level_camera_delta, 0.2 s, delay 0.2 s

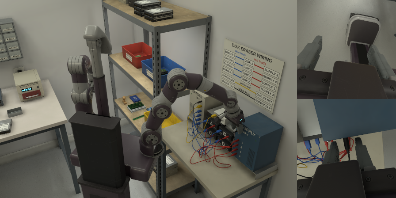R 433 888 1160, 32 93 17, 45 0 -89, 35. L -357 897 1505, 0 100 0, 95 0 -31, 94. Base. Camera 1138, -2 51 86, 100 4 0

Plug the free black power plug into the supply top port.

R444455472499500501500 L499500500 B500500500
